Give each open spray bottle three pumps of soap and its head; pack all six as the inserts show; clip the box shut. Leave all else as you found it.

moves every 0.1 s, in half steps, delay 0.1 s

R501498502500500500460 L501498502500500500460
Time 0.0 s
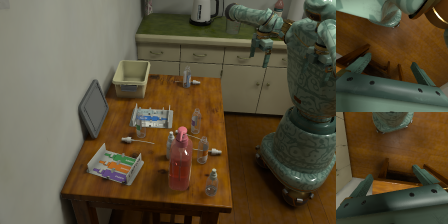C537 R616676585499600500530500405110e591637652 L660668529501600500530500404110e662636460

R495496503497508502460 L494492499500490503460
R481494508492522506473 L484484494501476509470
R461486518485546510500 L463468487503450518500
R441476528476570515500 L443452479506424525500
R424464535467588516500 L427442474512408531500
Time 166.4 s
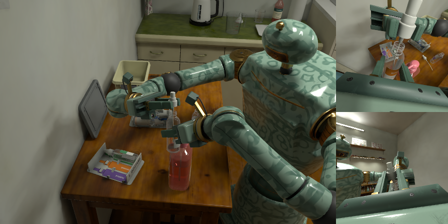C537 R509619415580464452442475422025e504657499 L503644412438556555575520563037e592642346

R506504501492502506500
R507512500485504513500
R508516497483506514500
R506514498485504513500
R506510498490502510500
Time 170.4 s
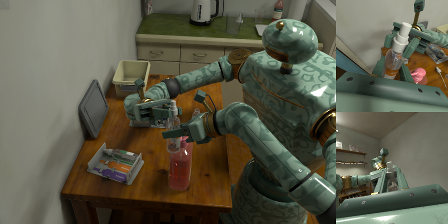C537 R509624412558456431419482444025e505671513 L502644411420550533550527582036e595641345

hold
R501498502500500500513
hold
hold
hold
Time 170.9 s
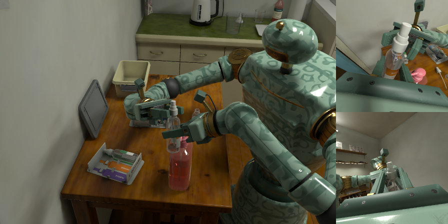C537 R509624412558456431419482444038e505671513 L502644411420550533550527582036e595641345

R503500500502500503500
R501502502510502507500
R501502502520502515500
R501500502534504527500
R501500502546504536500
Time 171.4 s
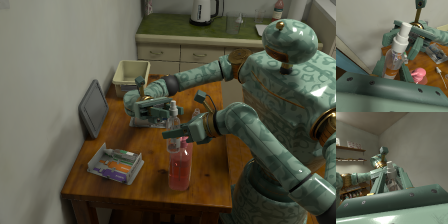C537 R509625412560468427420482443038e502663517 L502644411420550533550527582036e595641345

R501500502552504542500
R501500502553502546500
R501502502553498550500
R501502502552496552500
R500502503550492555500
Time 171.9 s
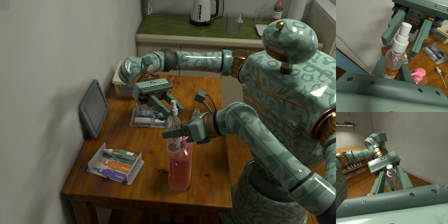C537 R509626412560522423426479436038e501638518 L502644411420550533550527582036e595641345

R501502504545488559500
R501500504543484563500
R501500504539478568500
R501500502532468576500
R501500502526456577500e566426448
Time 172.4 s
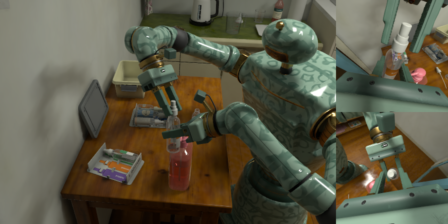C537 R508627413539577449448473419038e511611504 L502644411420550533550527582036e595641345

R501500502516446574500
R501498502509442565500
R498500501504452546500
R500498500503466528500
R500498500501484512500
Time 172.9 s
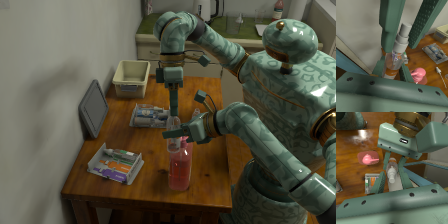C537 R508627413503595469506469405038e522598497 L503644411420550533550527582036e595641345

hold
hold
R503504500500500500483
R502506499499502498500
R502504499500520493500
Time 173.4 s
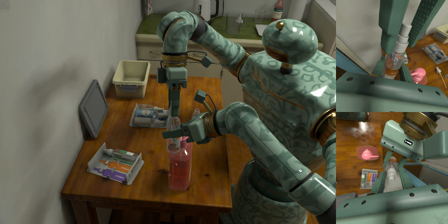C537 R507627413500595470515470406029e523597497 L502644411420550533550527582036e595641345

R500502500500544486500
R502500499500572476500
R502502499501594470495
R502502499499604468500
R502502499498606467500
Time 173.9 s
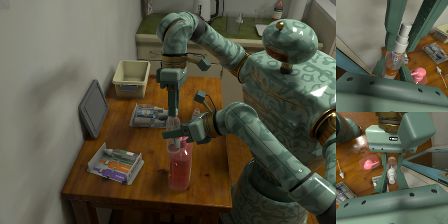C537 R507628413501595470466472410025e523597497 L502644411420550533550527582036e595641345

R500502500498606467500
R500502500500606466500
R500502500500606466500
R502502499500606466500
R503502500498608467500e503492505
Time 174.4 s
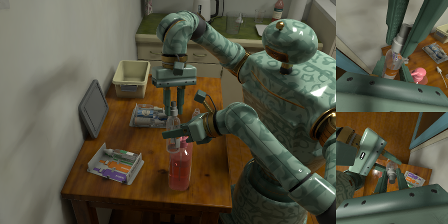C537 R507628413501595470403494478025e523597497 L502644411420550533550527582036e595641345

R503502500498608467500
R503502500500606466500
R502502499500606466500
R502502499500606466500
R503502500500606466500
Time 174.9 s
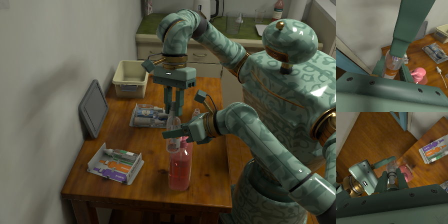C537 R507628413500595469428522566025e524596497 L502644411420550533550527582036e595641345

R503502500500606466500
R503502500502606464500
R503504500502606464500
R503502500500606466500e510490500
R503502500500606466500
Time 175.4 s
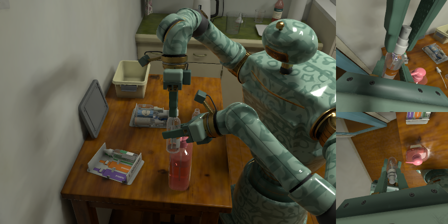C537 R507628413500595469519530593025e525595497 L503644411420550533550526582036e595641345

R504502499500604466500
R503502498500604466500
R502502499500604466500
R502502499500604466500
R502502499500602466500
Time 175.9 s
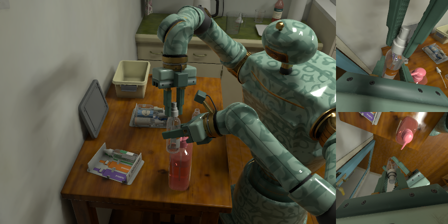C537 R507628413500595469593512536025e528592497 L502644410420550533550526583036e595641345

R502502499499584471500
R502502499500562480500
R502502499499534488500
R502500499499512496500
hold
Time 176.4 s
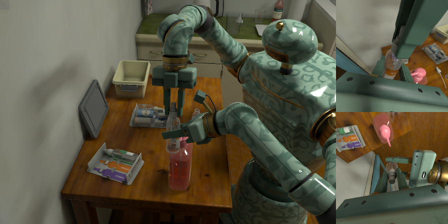C537 R507628413500595469595491472025e529591497 L502644410420550533550526583036e595641345

hold
hold
R502502499500476507510
R502502499499450516509
R500500500499420526500
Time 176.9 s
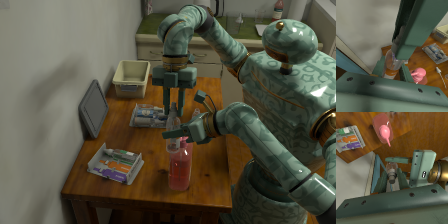C537 R507628413500595470597492476035e529591497 L502644411420550533550526582036e595641345

R501498502499398533500
R501498502500388537500
R501500502501386539500
R501500502501386539500
R503498500500384537500
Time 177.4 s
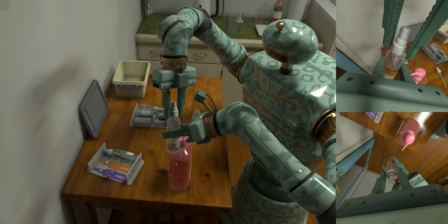C537 R507629413500595469571522567034e526594497 L502644411420550533550527582036e595641345

R503498500500384537500
R500498500500386537500e498502497
R500498500500386537500
R503498500498386538500
R501500502498386538500
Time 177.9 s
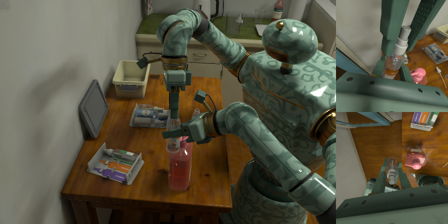C537 R507629412501595470481530593034e525595497 L502644411420550533550527582036e595641345

R501500502500386537500
R501500502501384539500
R503498500501384539500
R500498500500386537500 L501498502
R500498500500386537500
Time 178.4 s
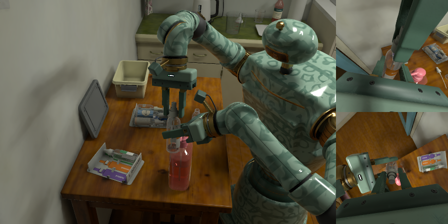C537 R507629413500595470404508526034e523597497 L502644411420550533550527582036e595641345

R501500502500384537500
R503498500500384537500
R501498502500386537500
R501498502500386537500
R501500502500386537500
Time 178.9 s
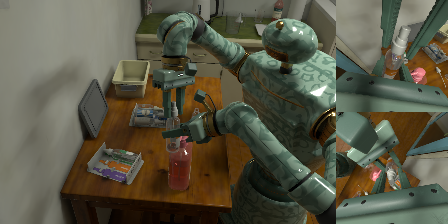C537 R507629412500595469431478431034e522598497 L502644411420550533550527582036e595641345

R501500502500388537500
R501500502499408530500
R503498500501434522500
R502498499501464512500
hold
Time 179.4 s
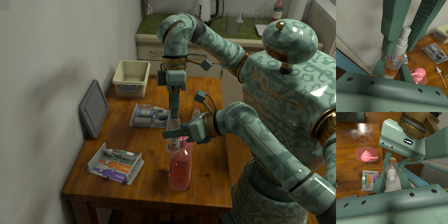C537 R507629413500595469515470406034e522599497 L502644411420550533550527582036e595641345

hold
hold
R501498502500522493487
R501498502500546486500
R501500502500574476500e505494507
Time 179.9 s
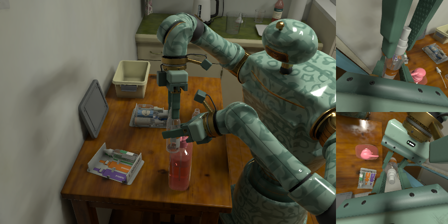C537 R507629412500595470516470406025e522599497 L502644411420550533550527582036e595641345

R501500502499596468500
R503498500500606466495
R503498500500606466500
R501500502500606466500
R501500502500608466500
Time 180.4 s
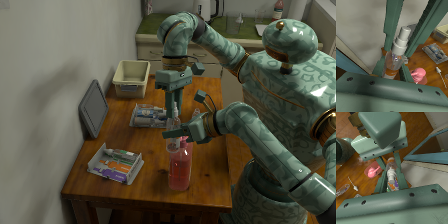C537 R507629412500595469435477428025e523598497 L502644411420550533550526582036e595641345

R501498502500608463500
R503498500500608463500
R503500500500608466500
R503500500500608466500
R501500502500608463500
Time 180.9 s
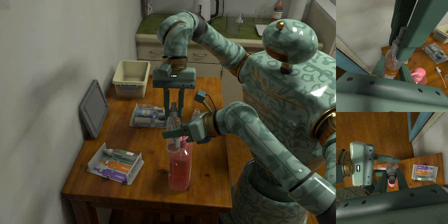C537 R507629412500595469401505515025e523597497 L502644411420550533550526582036e595641345

R500498500500608463500
R500498500500606466500
R503498500500606466500e510488500
R503500500500608466500
R503498500500608466500 L501498502501500502500
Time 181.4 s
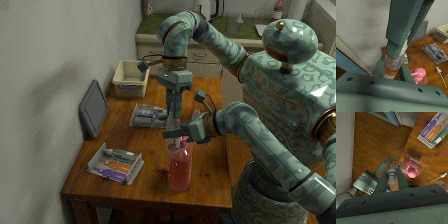C537 R507629412500595469462528588025e524596497 L502644411420550533550527582036e595641345

R503500500499608464500
R502500499499608464500
R501498502499608464500
R503498500499606464500
R500500500499608464500
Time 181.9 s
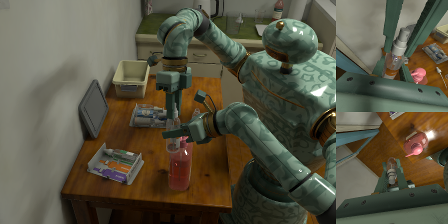C537 R507629412500595470559524577025e526594497 L502644411420550533550527582036e595641345

R500500500500604466500 L500498500500496500500
R501498502500500500500 L501498502500498500500
hold
L501500502500502500500
hold
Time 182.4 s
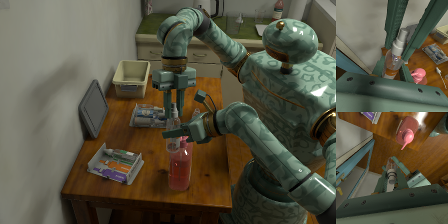C537 R507629412500595469586515548025e526593497 L502644411419550532549526583036e594641345

hold
R503498500500498500514 L503498500500502500500
hold
hold
hold
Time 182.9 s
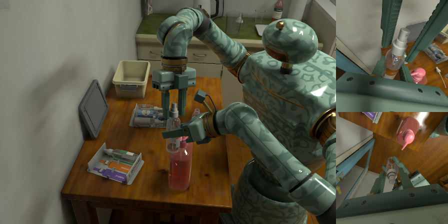C537 R507629412501595469586515549038e526594497 L502644411420550534551526582036e595641345

hold
R500500500496494501500
R502500499489484498500
R503500500477470492500
R502500499466458483500
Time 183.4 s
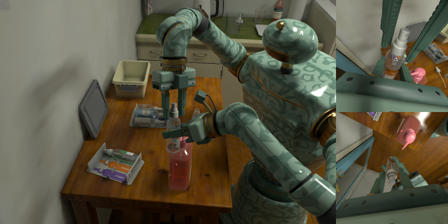C537 R508630412503594466583517553038e525594499 L503644411420550534551526582036e595641345

R502500499457454474500
R503498498452456468500
R506496498453462462500
R504496499454466457500
R506498501457468454500
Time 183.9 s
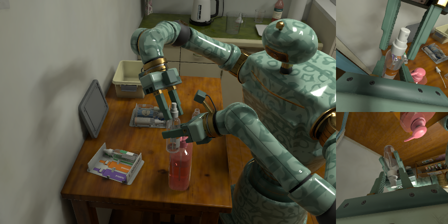C537 R508629411540571442564523573038e510611508 L502644411420550534551526582036e595641345

R504498499459470450500
R507496500461470449500
R507494500461472449500
R507494500463476448500
R506494501464476447500
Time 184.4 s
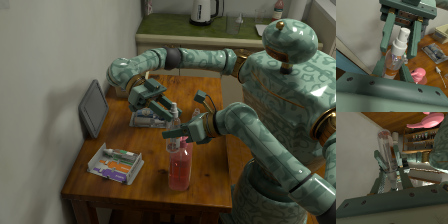C537 R509628411580516442553526581038e503637502 L502644411420550534551526582036e595641345

R506494501466478446500
R504494499467480447500
R503496500473484458500
R504496502481488470500
R504496502490492483500
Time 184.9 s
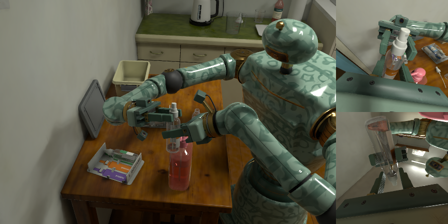C537 R509627412585466459550527582038e507653491 L502644411420550534551526582036e595641345

hold
hold
hold
R501498502500500500482
hold
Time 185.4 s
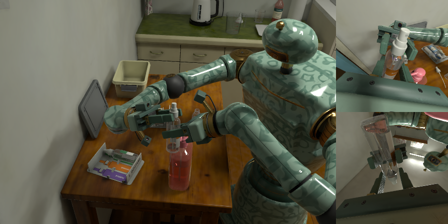C537 R510627412584460463549526583038e507654490 L502644411420550534551526582036e595641345

hold
R501500502
hold
R500500500501500502495
hold
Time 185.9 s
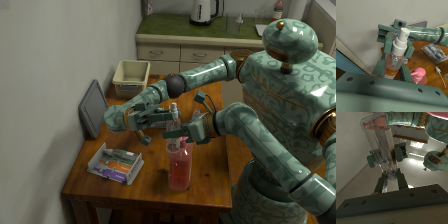C537 R509626412584460463550527583025e507654490 L502644411420550534551526582036e595641345

hold
hold
L501498502500500500529
hold
hold
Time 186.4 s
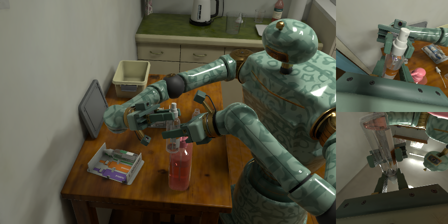C537 R509626412584460463549526583025e508653490 L502644411420550534551526582048e595641345

hold
R501500502 L503498500
R490506507 L510494497
R477516512496502505500 L521490495500502500500
R464534516488510521500 L533482501502506499500
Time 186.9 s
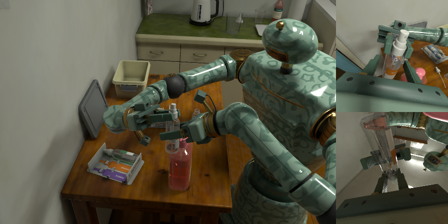C537 R508627412584460463549526583025e508653490 L503643411420550534551526582065e595641344

R460550519479520540500 L543478511503512498500
R462556520470526554500e527470451 L540482532508516497500
R470554517465526564500e515474472 L534490552508520497500
R474554511462524571500e496482505 L532498566509522496500
R467562516459520581500e483488524 L533510580509522496500
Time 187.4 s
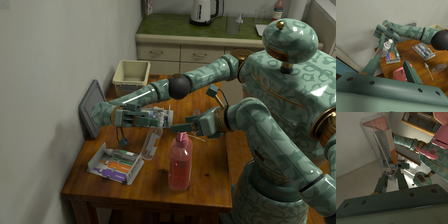C537 R499639416587483453547560565025e512648481 L512639416425549544560522577065e598640343

R461566518457514587500e473490549 L531518591510522497500
R455570520455508596500e468488558 L532526596510522497500
R447576523456500600500e473490566 L533534597510522497500
R444574525461490604500 L533542597508522497500
R444572528465482606500 L533548594508522497500
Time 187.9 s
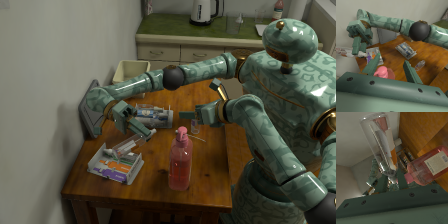C537 R488657421577528442486595529025e506645493 L520645439437547562575513565065e590646347

R441570530471472607500 L534552592509520499500
R437570535477464605500 L533558587509518499500
R435566537485456602500 L531564584509520499500
R434562538492448599500 L530568579508520497500
R432560539503442596500 L529574575508518497500
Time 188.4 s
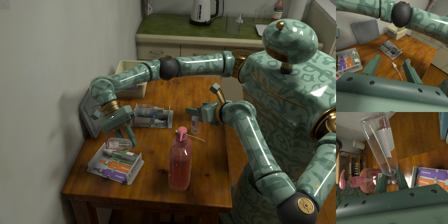C537 R472676429542572446411545491025e501643508 L528659463451542576585507551065e579658356

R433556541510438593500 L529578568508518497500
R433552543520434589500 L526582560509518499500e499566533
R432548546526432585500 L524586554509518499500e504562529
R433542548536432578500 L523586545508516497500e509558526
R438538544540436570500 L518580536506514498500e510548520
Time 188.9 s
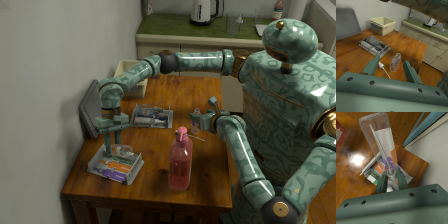C537 R452693441491595469431472434025e501640516 L536683481467537587594502535065e577679367

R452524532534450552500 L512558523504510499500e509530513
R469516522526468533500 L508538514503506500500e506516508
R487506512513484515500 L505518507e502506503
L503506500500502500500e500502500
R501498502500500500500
